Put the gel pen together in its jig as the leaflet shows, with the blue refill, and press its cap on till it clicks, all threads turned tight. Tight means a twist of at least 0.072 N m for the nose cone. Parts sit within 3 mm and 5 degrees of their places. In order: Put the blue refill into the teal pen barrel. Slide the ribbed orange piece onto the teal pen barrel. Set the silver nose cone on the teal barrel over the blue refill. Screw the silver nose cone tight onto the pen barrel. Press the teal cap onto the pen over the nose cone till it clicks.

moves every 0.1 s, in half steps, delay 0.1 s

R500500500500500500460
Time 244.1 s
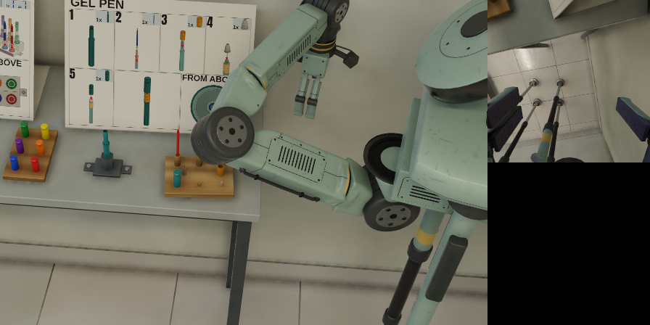C547 R559799584500600500525500597120e511761511

R490492495500496500460
R473478485500492500460
R450466473500486500460
R430460462500482500460
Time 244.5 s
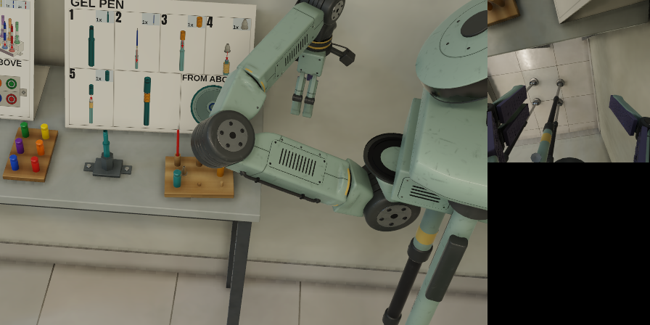C547 R556796582500600500522500598102e511761509

R418460455500478500460
R417462454500478500460e518490422
R413464453498478501460e528476419
R413466453498478501460e526484432
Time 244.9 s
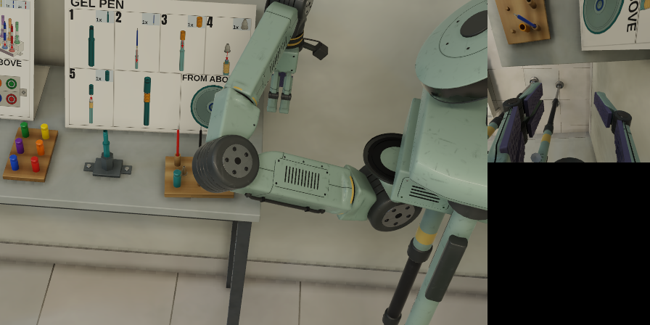C547 R539788573500600501506499600066e513761495

R411472451500478500462e522494441
R411476451500478500500e532482440
R417484454499480502500e531482449
R428494461499482502500e517498466
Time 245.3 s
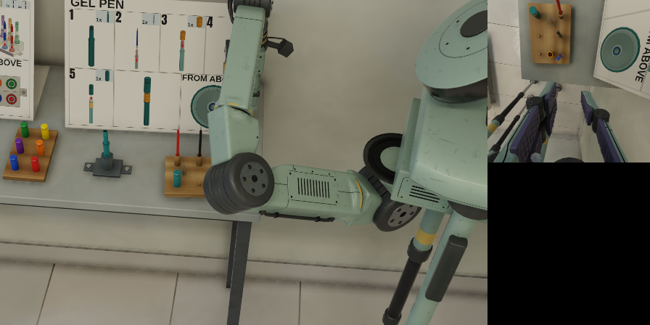C547 R521782562501600500491500600030e518758481

R443508471499486502500e506510477
R468518482500490500500
R487516491500494500500
R495508497
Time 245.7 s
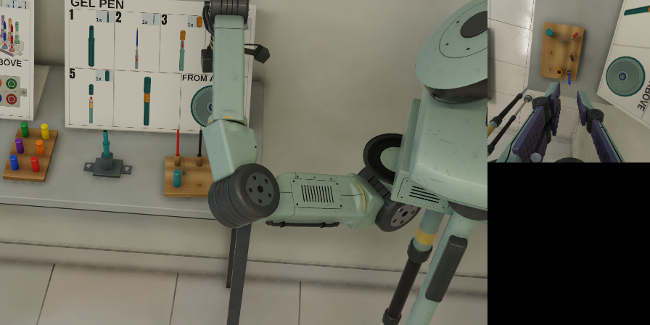C547 R511784557501600500481500598024e521759475

hold
hold
R501504502
R501528504
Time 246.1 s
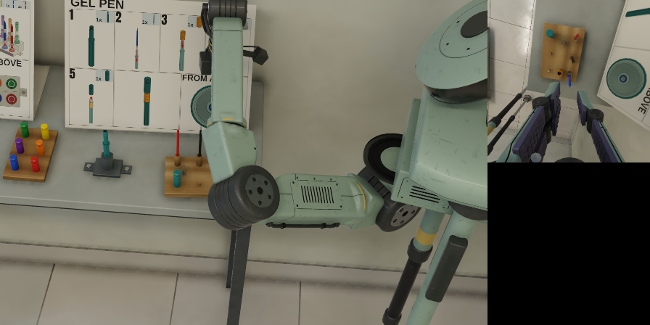C547 R510785557501600500481500598024e521760475

R502554506
R501566504
R502562499
R502550499e502512487
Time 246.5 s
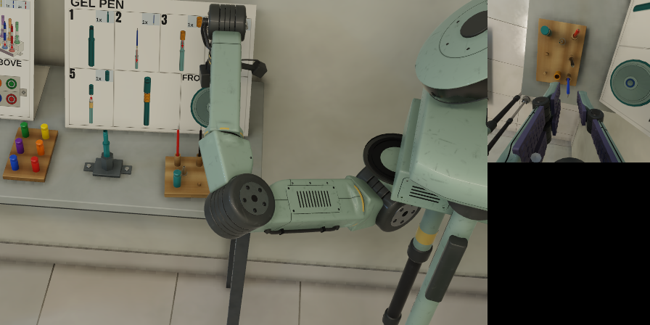C547 R511795558500600500481500598024e519764474

R500536500e507496489
R500518500
R500506500501500502500
hold
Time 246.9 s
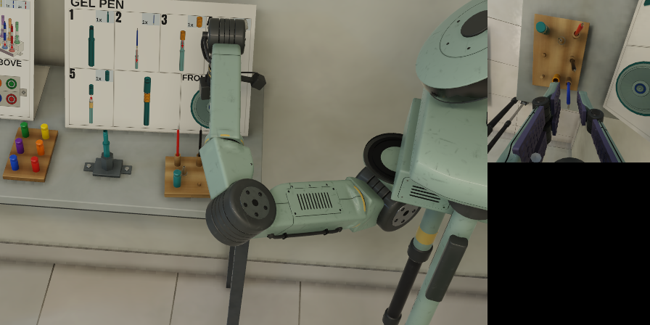C547 R511802557500600500481500598023e520766471

hold
R500500500500500500476
hold
hold
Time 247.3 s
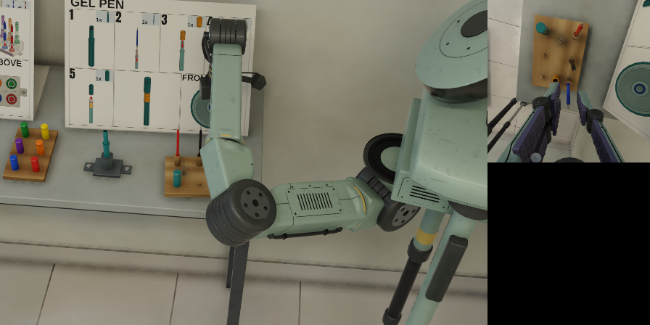C547 R511802557500600500481500598021e520766471

hold
hold
hold
hold
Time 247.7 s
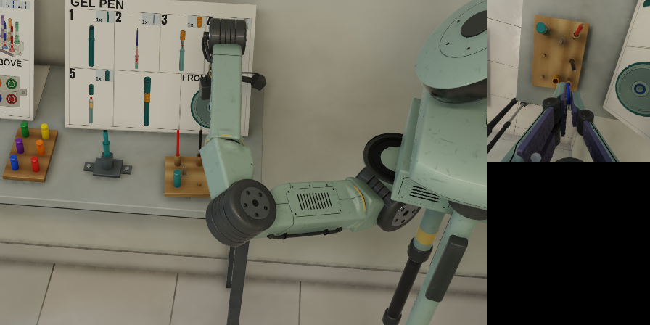C547 R511802557500600500481500598004e520766471

hold
R500494500
R500472500
R500446500
R499438498500498500500
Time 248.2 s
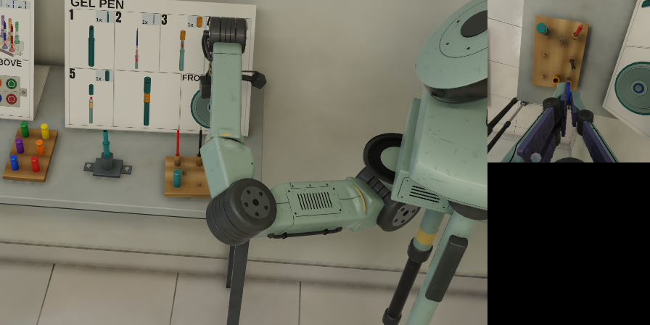C547 R511800557500600500481500598004e520765471

R492444494500496500500
R471454479498490499500
R447458463498482499500
R422464456500476500500
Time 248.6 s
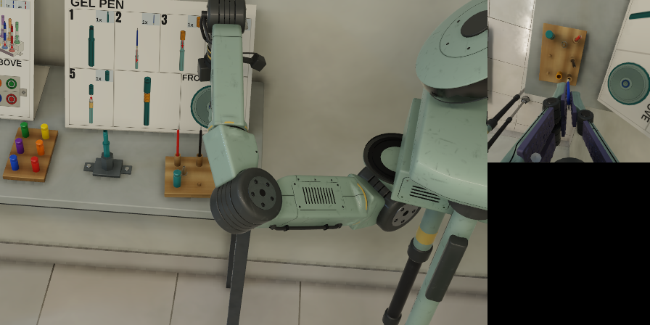C547 R508787556500600500478500597004e522760473

R408464456501474502500
R399466463501474502500
R394466473499472502500
R394470486499472502500
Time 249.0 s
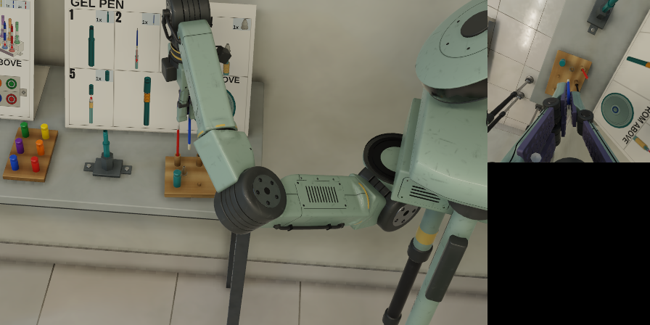C547 R490780547501600501461500592004e523758472

R389470498499472502500
R392472509499474502500e483472578
R393474519499474502500e486468594
R404476528499476504500e489470603
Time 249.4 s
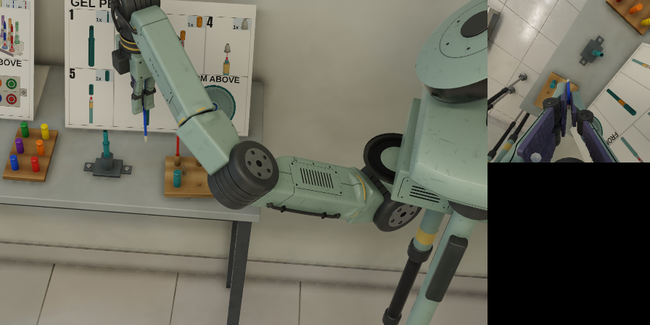C547 R468773545502600500443501582004e519754485

R417480531499478504500e492476607
R440486528499484504500e498484590
R459490523499490504500e500490571
R479494513499494504500e503494539
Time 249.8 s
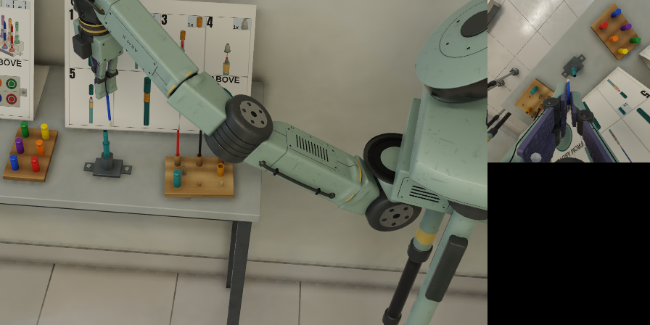C547 R451769550502600500431501573004e517749507

hold
hold
R501500502
hold
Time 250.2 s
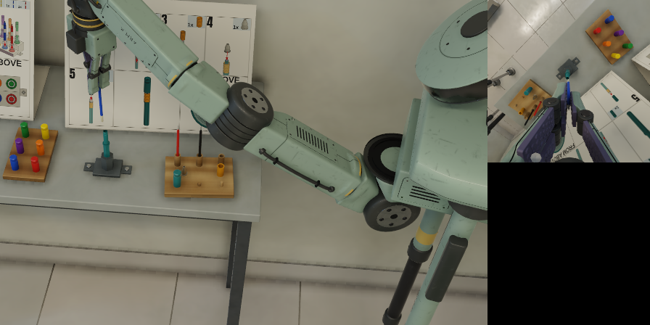C547 R448768552500600500429500571004e518748512

hold
hold
R501500502
hold
hold
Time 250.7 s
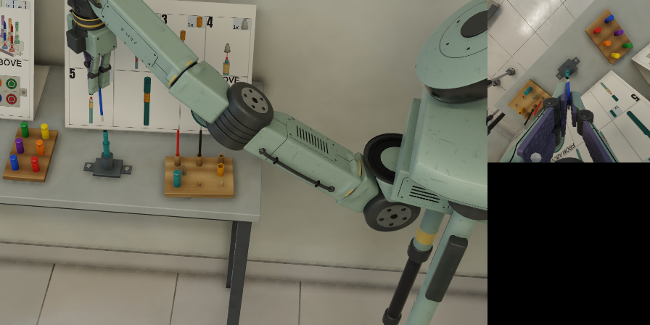C547 R448768552500600500429500571004e518748512

hold
R504512499
R506526498
R506530498
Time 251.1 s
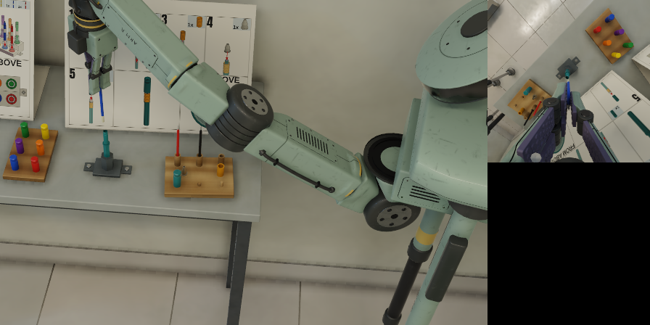C547 R449770552500600500429500571004e517748511

R502526499
R502520499
R500516500
R500514500
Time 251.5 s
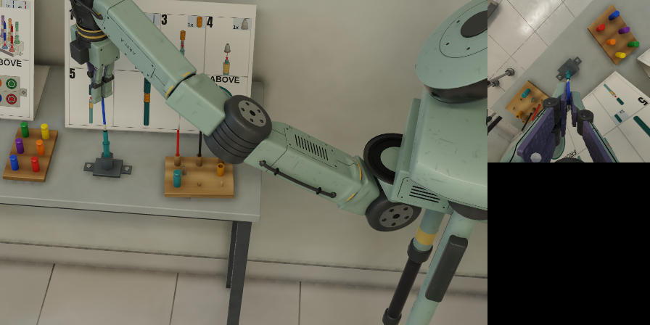C547 R449775552500600500429500571004e517750505

R500512500
hold
R500502500
hold
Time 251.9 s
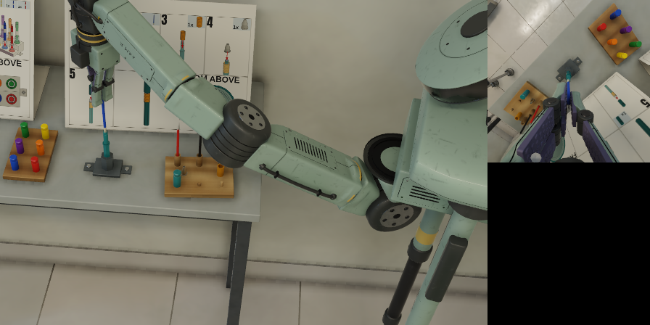C547 R449777552500600500429500571004e517751503

hold
R499528498
R499556498
R499574498
R502576499
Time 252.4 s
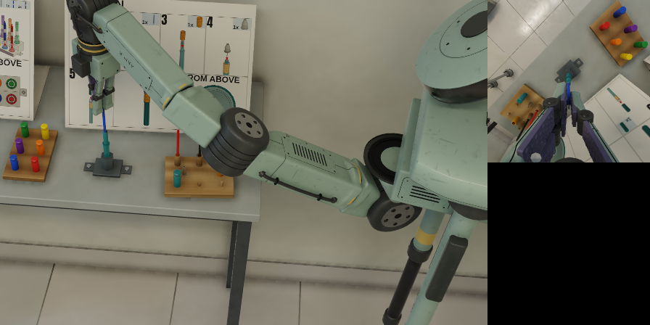C547 R449785552500600500429500571004e516753500

R502568499
R500558500
R500542500
R500528500
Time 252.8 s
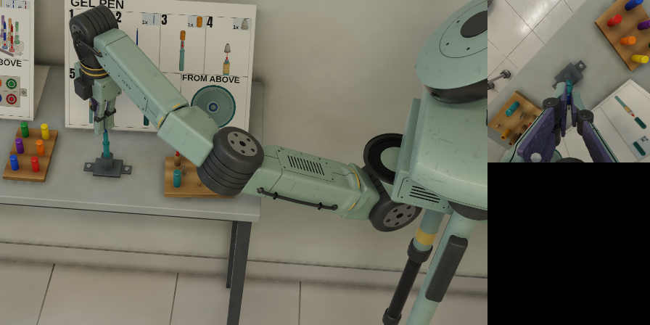C547 R449798552500600500429500571004e514758493

R500514500
hold
hold
R500504500500500500520
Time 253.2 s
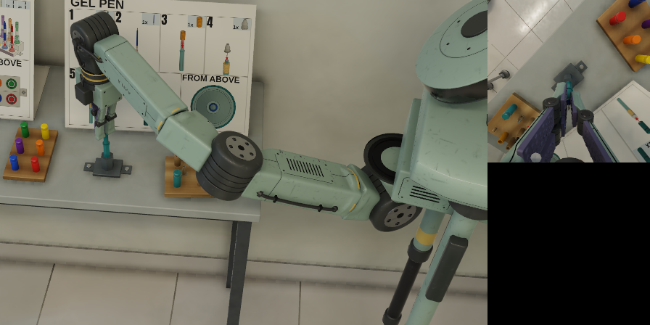C547 R449801552500600500429500571004e514760492

hold
hold
hold
hold
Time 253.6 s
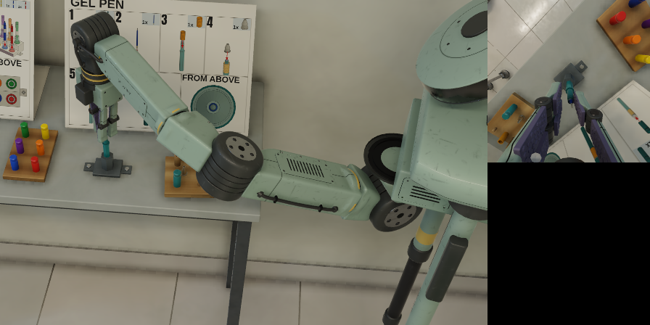C547 R449801552500600500429500571024e514760492

hold
R502484499
R502462499500498500500
R516448499500494500500
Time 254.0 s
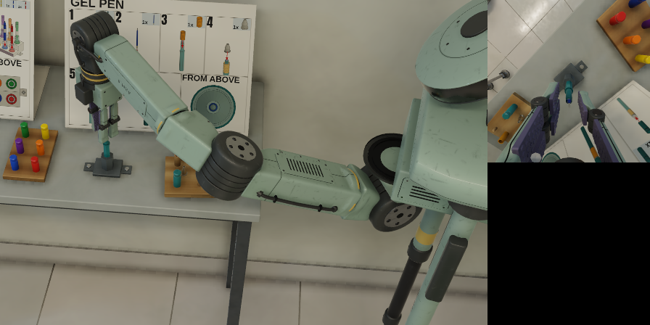C547 R449799552500600500429500571026e514759492

R544450500500486500500
R573458499498480501500
R595470497499474498500e528480446
R606484498499474498500e526494440
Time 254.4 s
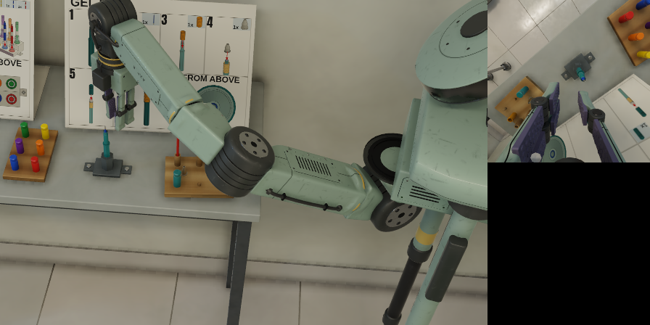C547 R460789552499600500422500563026e518753489

R612494496499472498500e521508437
R610500497499472498500e523504445
R610506497501472498500e525500451
R612512498501472498500e518512455
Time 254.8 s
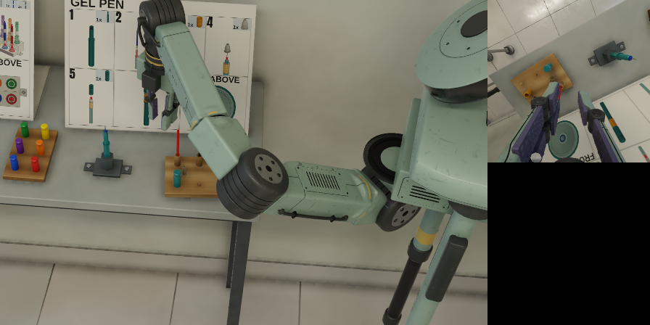C547 R483788551499600500411499546026e524753477

R610518499501474498500e515514460
R601528497499474496500
R591538496499476496500
R568552499499480498500e497532476
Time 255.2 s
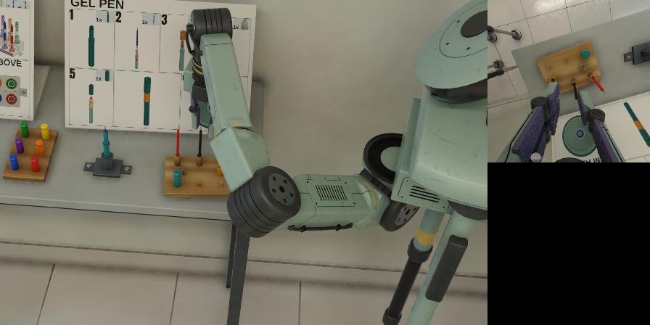C547 R505793551499600499404499528026e528754468

R537568499501486498500e480552483
R513580500e480552487
R502584501
R502570499
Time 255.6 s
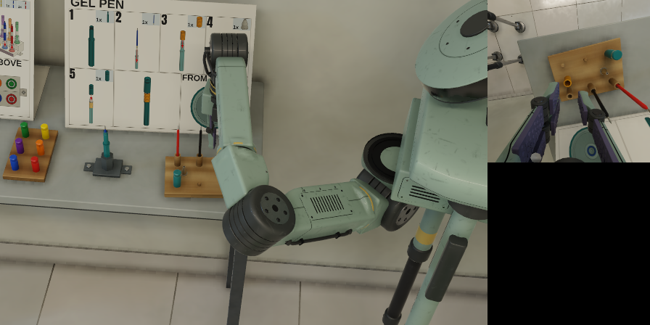C547 R512807551500600500402500520026e527761463

R500552500
R500532500500500500500
R500514500
hold
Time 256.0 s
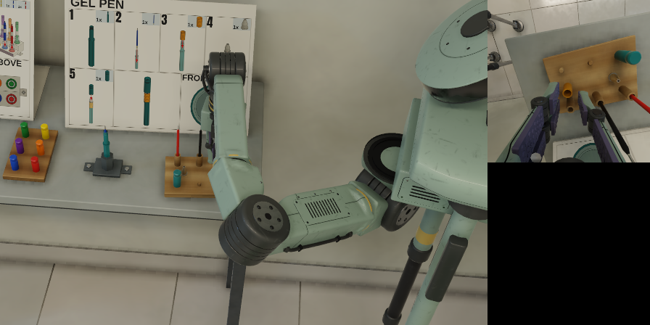C547 R512817551500600500402500520026e525766462

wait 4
R499500498
hold
hold
hold
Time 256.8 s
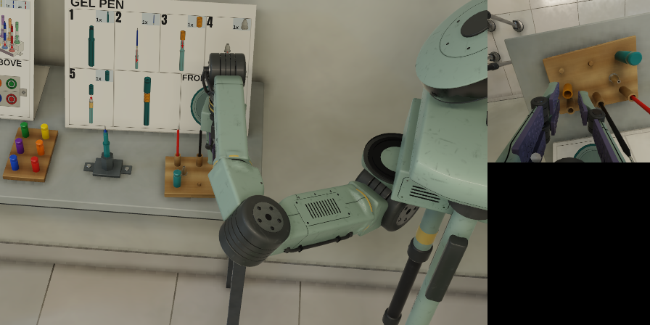C547 R512817551500600500402500520026e526766462

R501514502500502500500
R502526501
R502528501500502500500
R500520500
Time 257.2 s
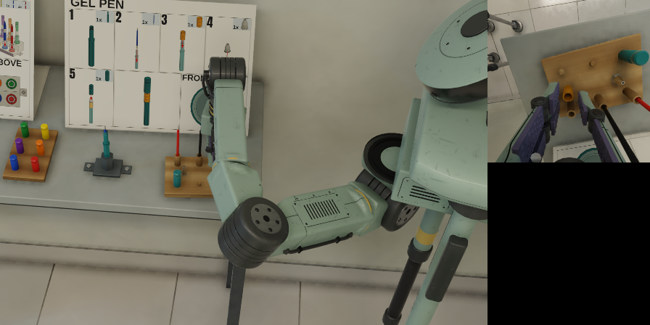C547 R512820551500600500402500521026e525767462

R500510500
R500504500
hold
hold
R500500500500500500474
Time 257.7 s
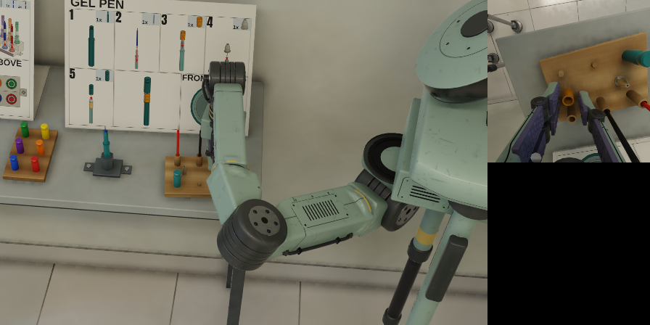C547 R512823551500600500402500521026e525768462

hold
hold
hold
hold
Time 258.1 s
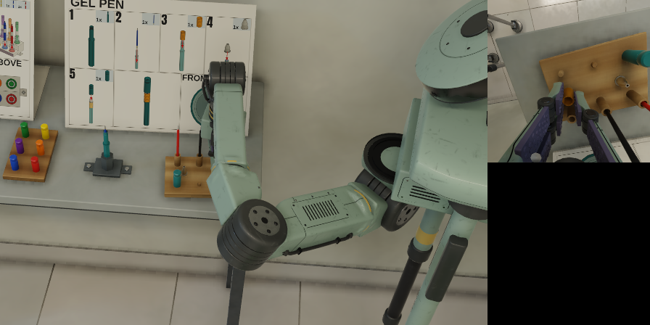C547 R512822551500600500402500521014e525769462

hold
R500496500
R500472500
R500446500
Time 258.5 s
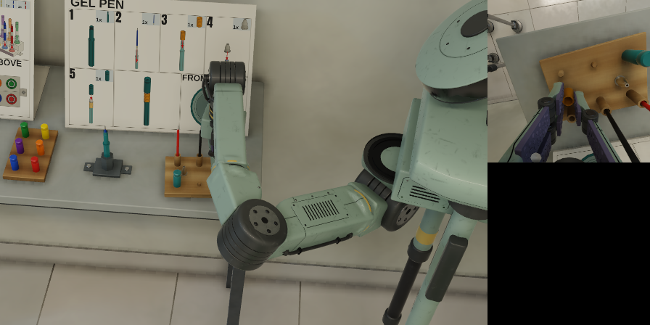C547 R512822551500600500402500521013e525768462

R498418501
R490406501500498500500
R471402502
R452410502500496500500
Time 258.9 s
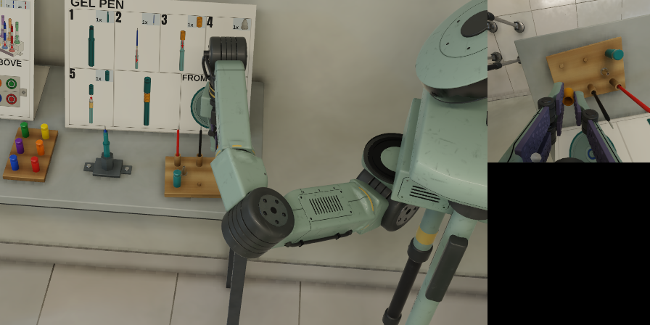C547 R511805551500600500402500520013e527762463

R430426504500494500500
R418442504
R407454504498496501500
R401464504498494501500
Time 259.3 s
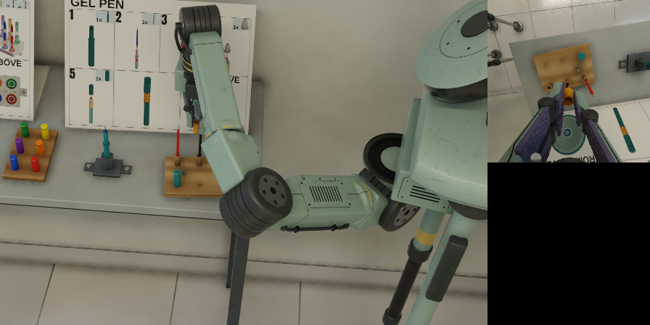C547 R496789551501600500402501518013e525757469

R397474505499494502500
R393484505501496502500
R390492503501496502500
R393500505499494502500
